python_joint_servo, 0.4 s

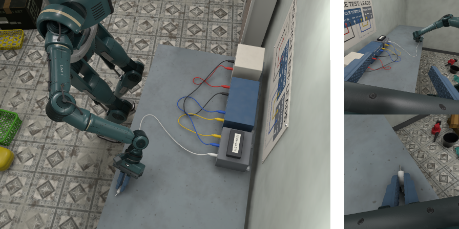R joints 76 72 -109 78 -133 85 129, 371 -664 835, -21 -74 -64, -96 28 -1, 11. L joints 29 40 20 122 -66 89 -34, 371 219 1183, 26 -94 -22, -96 -22 -20, 110. Torso joints 384. Base. Camera 659 -950 2043, -12 47 -88, 97 23 -1
right.servo_j([1.332, 1.252, -1.900, 1.360, -2.324, 1.481, 2.243])
right.gripper.move(0.011)
left.servo_j([0.499, 0.690, 0.356, 2.123, -1.147, 1.559, -0.585])
left.gripper.move(0.110)
torso.move(0.384)
base.move(0.000, 0.000, 0.000)

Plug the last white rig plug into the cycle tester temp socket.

right.servo_j([1.409, 1.302, -1.858, 1.492, -2.354, 1.582, 2.193])
right.gripper.move(0.000)
